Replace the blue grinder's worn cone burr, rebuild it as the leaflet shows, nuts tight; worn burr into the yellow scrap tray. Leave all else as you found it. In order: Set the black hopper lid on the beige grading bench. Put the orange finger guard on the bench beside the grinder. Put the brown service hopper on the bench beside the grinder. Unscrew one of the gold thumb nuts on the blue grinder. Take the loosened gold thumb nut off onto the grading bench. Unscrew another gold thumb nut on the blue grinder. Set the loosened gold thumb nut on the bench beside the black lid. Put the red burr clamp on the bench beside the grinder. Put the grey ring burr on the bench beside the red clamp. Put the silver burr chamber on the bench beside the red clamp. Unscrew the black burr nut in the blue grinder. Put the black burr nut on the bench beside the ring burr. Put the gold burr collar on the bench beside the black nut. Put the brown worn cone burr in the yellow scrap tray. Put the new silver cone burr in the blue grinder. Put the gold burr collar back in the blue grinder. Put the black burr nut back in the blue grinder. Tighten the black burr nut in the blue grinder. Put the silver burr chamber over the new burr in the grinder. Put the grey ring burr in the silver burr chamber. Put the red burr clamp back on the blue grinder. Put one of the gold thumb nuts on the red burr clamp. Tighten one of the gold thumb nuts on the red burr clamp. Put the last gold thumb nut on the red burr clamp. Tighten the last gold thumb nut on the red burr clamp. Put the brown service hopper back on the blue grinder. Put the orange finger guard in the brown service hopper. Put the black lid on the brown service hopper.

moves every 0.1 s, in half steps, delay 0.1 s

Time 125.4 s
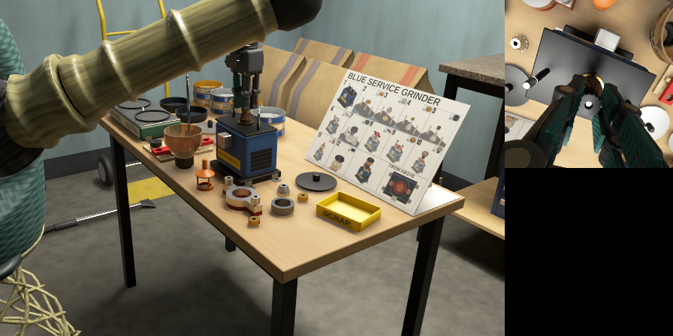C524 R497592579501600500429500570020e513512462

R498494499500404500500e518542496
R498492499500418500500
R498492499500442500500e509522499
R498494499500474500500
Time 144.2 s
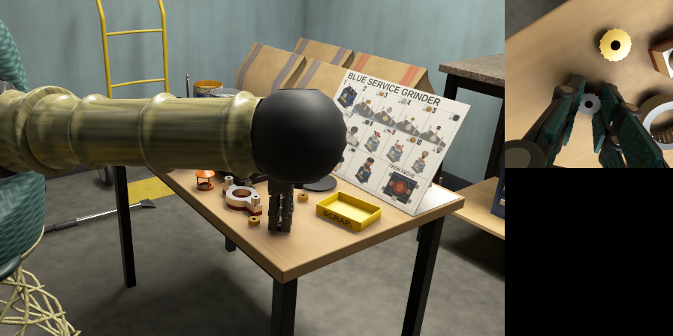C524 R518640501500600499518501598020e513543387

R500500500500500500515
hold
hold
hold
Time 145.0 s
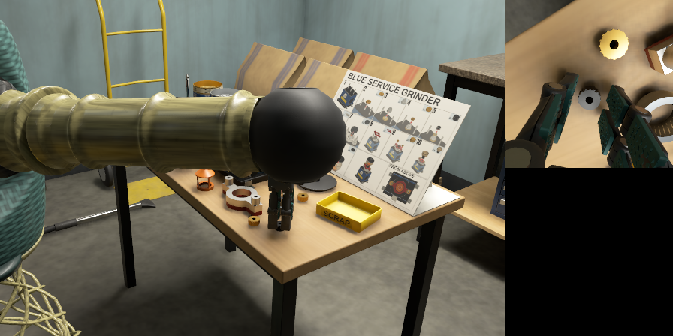C524 R518636500500600500518501598036e512543387

R489406528500518500500e498468510
R484392548500522500500e504454534
R482390566500524500500e509440557
R476398581500524500500e510432574
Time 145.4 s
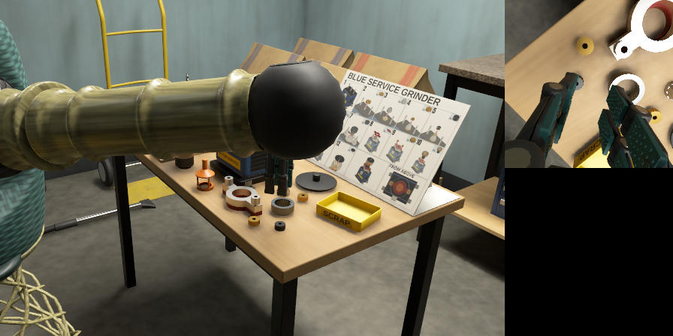C524 R516615508500600500532500595036e512536389

R473408590498522499500e511430590
R472416598500520500500e508430597
R470424604500520500500e504434602
R468430608500522500500e499436606
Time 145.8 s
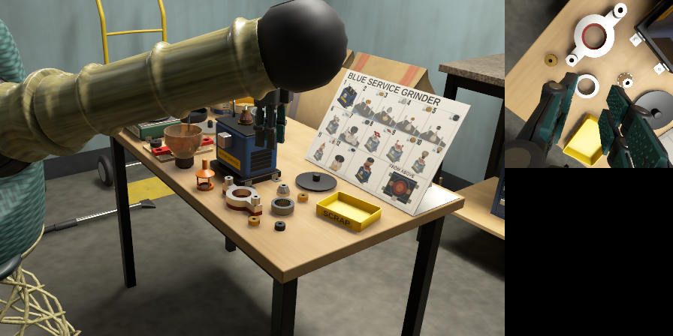C524 R511595528500600500547500588036e514521407

R467438611500522500500e495442611
R467444616502522501500e489448614
R466456620502524501500e485454618
R465468621502526501500e482460621
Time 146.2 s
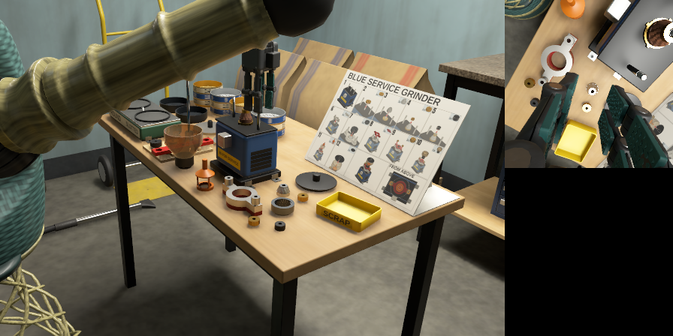C524 R504582553500600499562501579036e513507431

R465490615502528501500e482474615
R471516600502532501500e482486604
R480534571502528501500e488500577
R490540537503522499500e496508544
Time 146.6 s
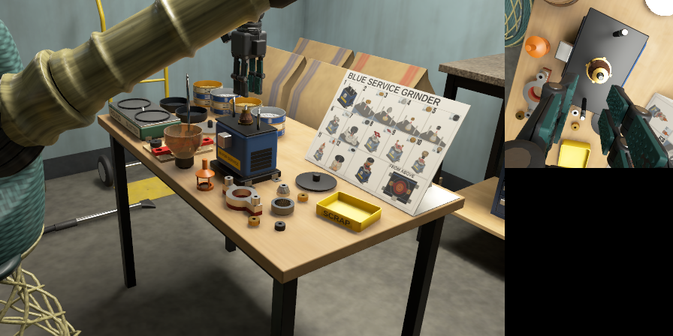C524 R497581576499600499577501563036e509501457

R498532512503514499500e503508516
R502516501e503506503
hold
hold
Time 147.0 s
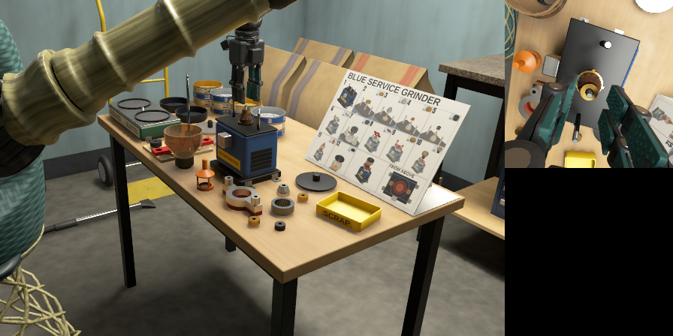C524 R497587579500600500582500557036e509502463

hold
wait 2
R501500498
hold
hold
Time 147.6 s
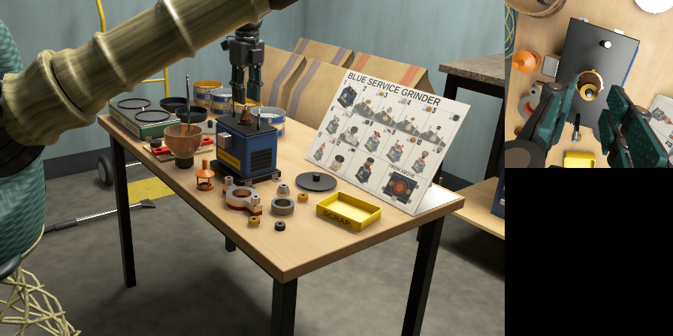C524 R497587579500600500582500557036e509502463

hold
R498514499
R498528499
R500534500
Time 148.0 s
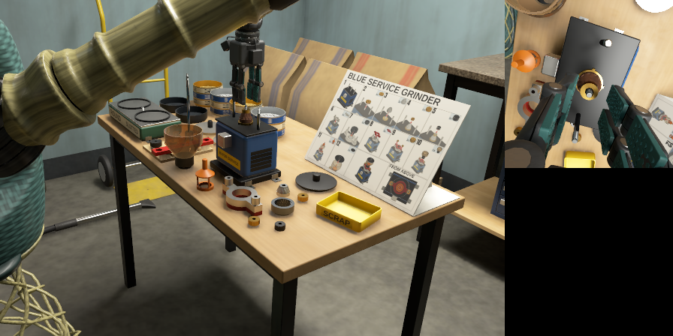C524 R497588579500600500582500557036e509503463

R499528502
R497514501
hold
hold
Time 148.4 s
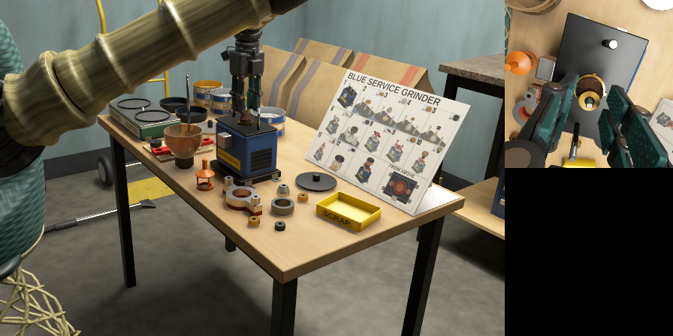C524 R497594579500600500582500557036e510504464

R500500500500500500480
hold
hold
hold
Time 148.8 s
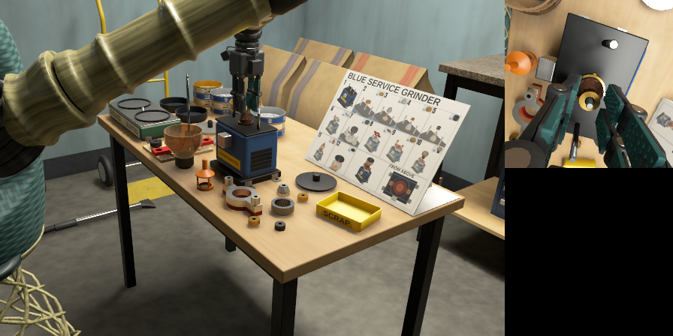C524 R497594579500600500582500557020e510504464

hold
hold
R500482500e500498496
R500464500e496492492
R501450496500498500500e493484489
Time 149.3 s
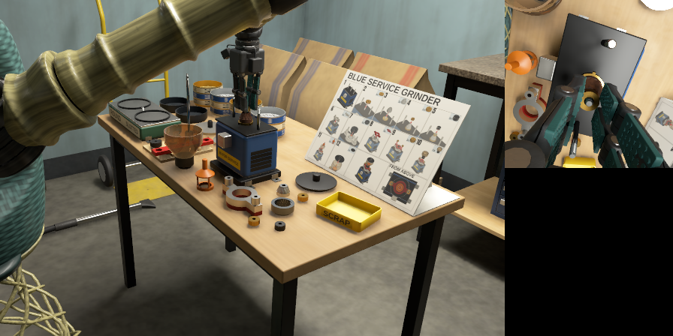C524 R497591579500600500582500557020e510504464

R504444491500496500500e494482483
R518446464498494499500e500486455
R535456434498492499500e508494428
R550484408500490500500e518512402
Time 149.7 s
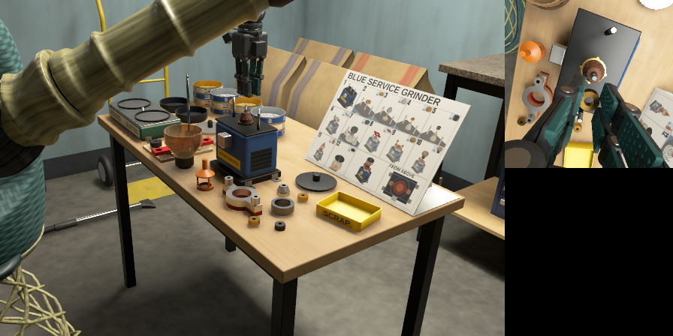C524 R500580573500600500580500560020e509501458

R557516393500490500500e520528390
R559540390497492501500e520538390
R555550393497492501500e516544395
R554558396498492499500e513548398
